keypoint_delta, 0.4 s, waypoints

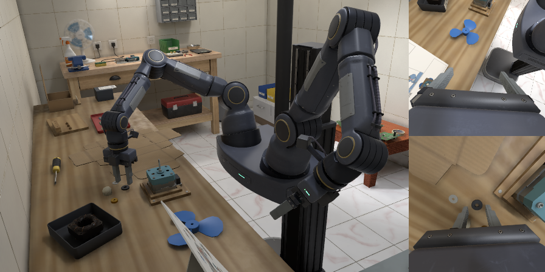R -322 603 1088, 0 100 0, 92 0 -40, 40. L 178 464 690, -46 76 45, 71 0 71, 110. Base. Camera 640, -2 38 92, 100 5 0

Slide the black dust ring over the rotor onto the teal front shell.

R500523501 L500500500 B500500500
